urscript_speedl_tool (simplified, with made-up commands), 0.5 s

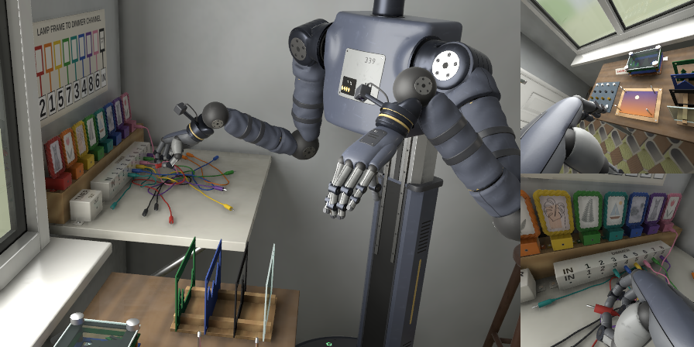R -252 556 1555, -37 87 -32, -65 0 76, 0, tips 17 35 106, 19 56 108, 6 45 63, -10 43 56, -22 42 51. L 185 386 952, 0 100 0, 79 0 61, 96, tips 15 12 123, 21 -106 124, 4 -106 125, -13 -107 122, -28 -104 102. Base. Camera 646, 2 34 94, 100 -5 0

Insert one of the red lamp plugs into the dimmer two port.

right: speedl(in_tool([0.002, 0.115, 0.009, -0.59, -0.01, 1.05]), a=5)
right: rq_move(255)
right: set_thumb([0.000, 0.000, 0.000])
right: set_index([0.000, 0.000, 0.000])
right: set_middle([0.000, 0.000, 0.000])
right: set_ring([0.000, 0.000, 0.000])
right: set_little([0.000, 0.000, 0.000])
left: speedl(in_tool([0.000, 0.000, 0.000, 0.00, 0.00, 0.00]), a=5)
left: rq_move(0)
left: set_thumb([0.000, 0.000, 0.000])
left: set_index([0.000, 0.000, 0.000])
left: set_middle([0.000, 0.000, 0.000])
left: set_ring([0.000, 0.000, 0.000])
left: set_little([0.000, 0.000, 0.000])
set_base([0.000, 0.000, 0.000])
